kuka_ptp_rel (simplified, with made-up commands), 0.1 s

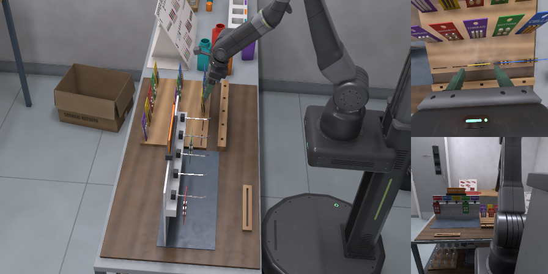R joints 8 39 97 6 27 -13, 552 -122 136, 29 1 -96, 1 -100 0, 68. Torso joints 502. Base. Camera 491 1485 1375, 3 -73 -68, -100 -7 4

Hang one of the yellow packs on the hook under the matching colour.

PTP_REL {A1 -0.07, A2 1.42, A3 -0.36, A4 0.19, A5 -1.06, A6 -0.16}
